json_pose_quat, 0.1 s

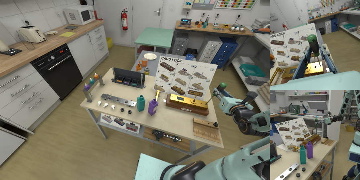R 543 -208 224, 95 3 -32, 3 -100 1, 33. Base. Camera -5 159 681, 65 20 -73, 30 -95 0
{"arm": {"position": [0.543, -0.208, 0.224], "rotation": [0.006, -0.813, -0.014, -0.583], "gripper": 0.033}, "base": [0.000, 0.000, 0.000]}

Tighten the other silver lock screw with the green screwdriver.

{"arm": {"position": [0.543, -0.208, 0.220], "rotation": [0.007, -0.816, -0.004, -0.578], "gripper": 0.000}}
